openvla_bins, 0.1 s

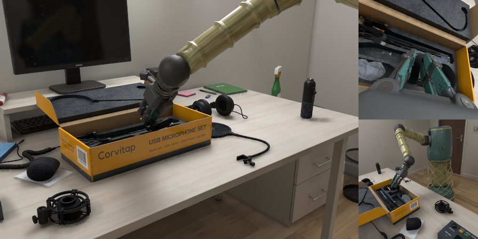R -98 -21 1177, -37 47 80, 80 -29 53, 21. Camera 496, 0 -95 -32

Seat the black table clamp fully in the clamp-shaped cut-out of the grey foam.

128 131 129 128 128 128 1
